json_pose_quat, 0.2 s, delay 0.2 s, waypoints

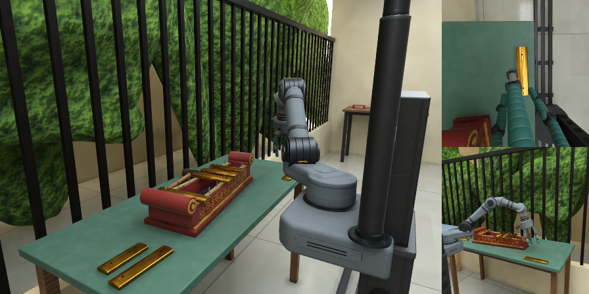R 405 -589 127, 5 -32 -94, -75 -64 18, 65. Base. Camera -95 873 526, 50 -83 -24, -86 -51 -1
{"arm": {"position": [0.405, -0.589, 0.127], "rotation": [0.139, 0.901, -0.401, 0.091], "gripper": 0.065}, "base": [0.000, 0.000, 0.000]}

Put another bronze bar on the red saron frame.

{"arm": {"position": [0.370, -0.627, 0.072], "rotation": [0.149, 0.860, -0.481, 0.086]}}
